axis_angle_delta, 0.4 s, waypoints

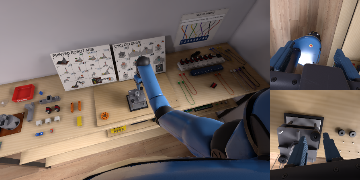R 594 -194 1003, 0 0 -100, 29 -96 0, 36. L 102 547 1012, 0 1 -100, 100 -8 0, 94. Base. Head -15 57. Camera 98 -18 1758, 53 -14 -84, -26 -97 0

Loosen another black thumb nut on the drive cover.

right position: 0.1 -0.1 -1.4; rotation: 0.24 -0.22 0.95 0.2
left position: 0.0 0.0 0.0
base: 0.0 0.0 0.0
